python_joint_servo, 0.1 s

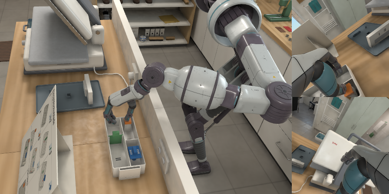R joints 139 27 -67 112 -99 109 -100, 600 29 476, 0 0 -100, 100 0 0, 119, tips 21 -14 152, 30 130 154, 6 130 155. L joints -14 79 43 119 64 -61 32, 591 552 85, 0 1 -100, -99 -11 0, 33, tips 21 -31 153, 30 -85 154, 6 -85 154. Torso joints 416. Base. Camera 638 1474 956, -12 -77 -63, -99 8 9
right.servo_j([2.430, 0.471, -1.170, 1.952, -1.721, 1.905, -1.737])
right.gripper.move(0.119)
right.move_thumb(0.021, -0.014, 0.152)
right.move_index(0.030, 0.130, 0.154)
right.move_middle(0.006, 0.130, 0.155)
left.servo_j([-0.253, 1.383, 0.747, 2.076, 1.109, -1.060, 0.565])
left.gripper.move(0.033)
left.move_thumb(0.021, -0.031, 0.153)
left.move_index(0.030, -0.085, 0.154)
left.move_middle(0.006, -0.085, 0.154)
torso.move(0.416)
base.move(0.000, 0.000, 0.000)

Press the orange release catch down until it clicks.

right.servo_j([2.429, 0.468, -1.173, 1.947, -1.724, 1.904, -1.739])
left.servo_j([-0.258, 1.384, 0.727, 2.070, 1.096, -1.037, 0.572])
left.gripper.move(0.034)
